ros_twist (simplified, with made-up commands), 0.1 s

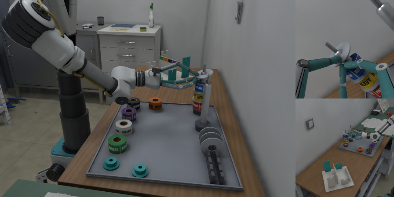R 660 -227 164, 96 28 -2, 3 -19 -98, 8, tips 0 -14 202, -1 6 196, -10 1 200. Base. Camera 604 -1086 466, -14 90 -42, 99 16 1

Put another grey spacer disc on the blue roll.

twist: {linear: {x: 0.000, y: 0.000, z: 0.000}, angular: {x: 0.00, y: 0.00, z: 0.00}}
gripper: {position: 0.000}
thumb: {thumb_x: 0.000, thumb_y: -0.012, thumb_z: 0.001}
index: {index_x: 0.000, index_y: 0.000, index_z: 0.000}
middle: {middle_x: 0.000, middle_y: 0.000, middle_z: 0.000}
cmd_vel: {linear: {x: 0.000, y: 0.000}, angular: {z: 0.00}}
